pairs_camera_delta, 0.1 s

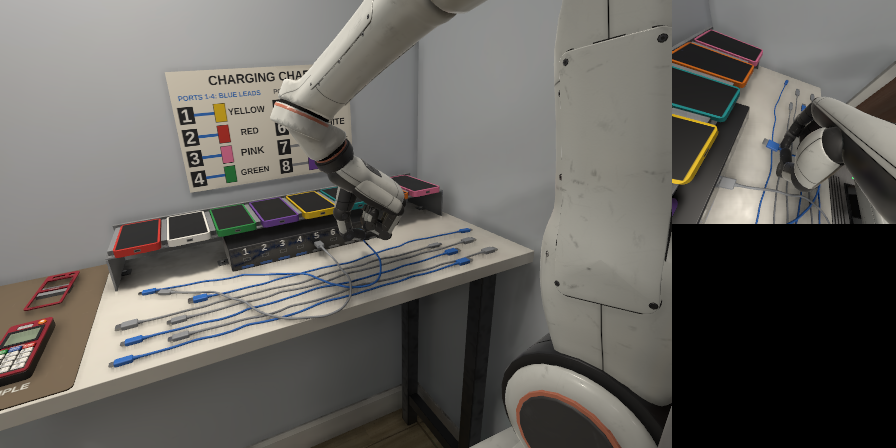R 54 33 740, -10 84 54, 98 -2 22, 0, tips 21 59 155, 26 76 157, 9 64 89, -15 61 80, -31 59 72. Base. Camera 343, -7 -93 -36

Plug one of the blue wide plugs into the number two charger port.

position x=-45 y=+15 z=-23 rotation rx=-0.7 ry=-2.4 rz=-0.6 thumb thumb_x=+6 thumb_y=+18 thumb_z=-11 index index_x=+4 index_y=-18 index_z=-12 middle middle_x=+0 middle_y=+0 middle_z=+0 ring ring_x=+0 ring_y=+1 ring_z=+0 little little_x=+1 little_y=+0 little_z=+1 | base forward=+0 left=+0 turn_left=+0.0
